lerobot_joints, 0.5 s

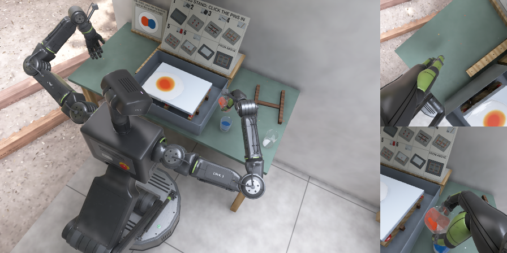R joints 118 88 -89 120 102 -67 43, 406 -293 978, 6 45 -89, 100 2 7, 46, tips 15 9 124, 24 71 125, 6 70 125, -10 43 56, -22 42 51. L joints 127 77 -92 99 115 -107 118, 388 342 1013, 9 -78 -61, -15 -62 77, 28, tips 56 -103 74, 27 -143 97, 4 -150 106, -17 -145 98, -40 -123 85. Torso joints 236. Base. Camera -415 -460 2002, 51 21 -84, 46 -89 6
{"right_j1.pos": 118.4, "right_j2.pos": 87.9, "right_j3.pos": -88.5, "right_j4.pos": 120.1, "right_j5.pos": 102.0, "right_j6.pos": -67.1, "right_j7.pos": 43.1, "right_grip.pos": 48, "right_thumb_x.pos": 14.7, "right_thumb_y.pos": 9.4, "right_thumb_z.pos": 124.2, "right_index_x.pos": 24.2, "right_index_y.pos": 71.1, "right_index_z.pos": 125.5, "right_middle_x.pos": 6.3, "right_middle_y.pos": 70.0, "right_middle_z.pos": 124.9, "right_ring_x.pos": -10.1, "right_ring_y.pos": 43.2, "right_ring_z.pos": 55.6, "right_little_x.pos": -22.0, "right_little_y.pos": 41.5, "right_little_z.pos": 50.8, "left_j1.pos": 127.5, "left_j2.pos": 76.8, "left_j3.pos": -91.9, "left_j4.pos": 99.3, "left_j5.pos": 114.9, "left_j6.pos": -107.1, "left_j7.pos": 118.5, "left_grip.pos": 29, "left_thumb_x.pos": 55.6, "left_thumb_y.pos": -103.5, "left_thumb_z.pos": 74.5, "left_index_x.pos": 26.9, "left_index_y.pos": -143.3, "left_index_z.pos": 97.1, "left_middle_x.pos": 4.3, "left_middle_y.pos": -150.1, "left_middle_z.pos": 106.2, "left_ring_x.pos": -17.5, "left_ring_y.pos": -144.6, "left_ring_z.pos": 97.8, "left_little_x.pos": -39.6, "left_little_y.pos": -122.8, "left_little_z.pos": 84.9, "t1.pos": 235.6, "forward.pos": 0.0, "left.pos": 0.0, "turn_left.pos": 0.0}

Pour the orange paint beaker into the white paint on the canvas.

{"right_j1.pos": 118.1, "right_j2.pos": 104.1, "right_j3.pos": -91.6, "right_j4.pos": 114.4, "right_j5.pos": 103.5, "right_j6.pos": -65.7, "right_j7.pos": 40.4, "right_grip.pos": 33, "right_thumb_x.pos": 14.8, "right_thumb_y.pos": 29.4, "right_thumb_z.pos": 121.6, "right_index_x.pos": 22.6, "right_index_y.pos": 63.6, "right_index_z.pos": 124.1, "right_middle_x.pos": 5.9, "right_middle_y.pos": 58.3, "right_middle_z.pos": 120.4, "right_ring_x.pos": -10.2, "right_ring_y.pos": 43.4, "right_ring_z.pos": 55.5, "right_little_x.pos": -21.5, "right_little_y.pos": 41.5, "right_little_z.pos": 50.7, "left_j1.pos": 127.6, "left_j2.pos": 76.6, "left_j3.pos": -91.9, "left_j4.pos": 99.1, "left_j5.pos": 114.9, "left_j6.pos": -107.3, "left_j7.pos": 118.5, "left_grip.pos": 30, "left_thumb_x.pos": 56.1, "left_thumb_y.pos": -103.6, "left_thumb_z.pos": 74.2, "left_index_x.pos": 26.3, "left_index_y.pos": -142.7, "left_index_z.pos": 97.5, "left_middle_x.pos": 4.3, "left_middle_y.pos": -153.3, "left_middle_z.pos": 102.1, "left_ring_x.pos": -17.6, "left_ring_y.pos": -144.2, "left_ring_z.pos": 98.0, "left_little_x.pos": -39.4, "left_little_y.pos": -122.8, "left_little_z.pos": 85.0, "t1.pos": 234.1, "forward.pos": 0.0, "left.pos": -0.1, "turn_left.pos": 0.0}
